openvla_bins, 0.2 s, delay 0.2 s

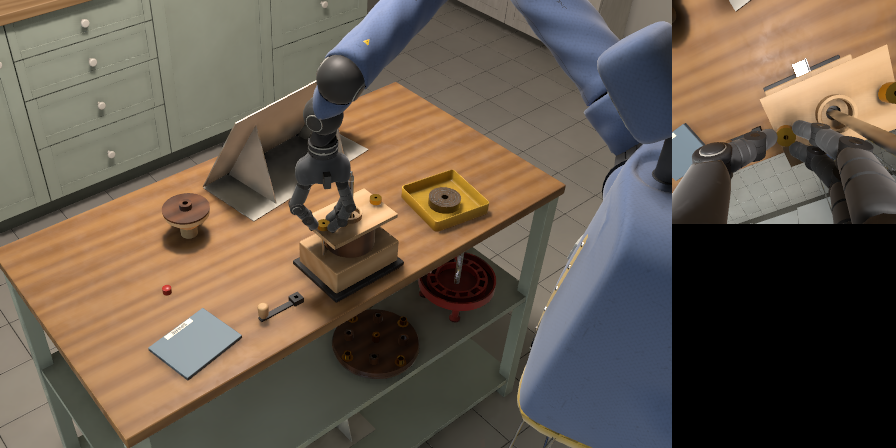R -28 -7 1716, -2 76 65, 98 -12 17, 17, tips 0 -20 176, 15 20 178, -15 18 177. Camera 2122, 1 -76 -64

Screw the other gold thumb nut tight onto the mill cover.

128 128 129 127 185 178 0 128 126 129 128 129 129 128 129 129
